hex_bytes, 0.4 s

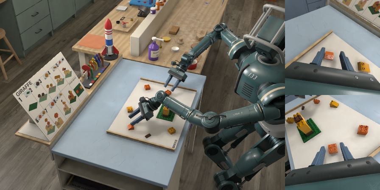R 185 1166 1564, -53 66 -53, -71 0 71, 48. L -37 1157 1256, -76 63 -15, -20 0 98, 48. Base. Camera 1221, 1 62 79, 100 -2 0

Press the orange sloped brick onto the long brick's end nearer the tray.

7FB8057FF8008008009087DF7ED852800800800902800800800
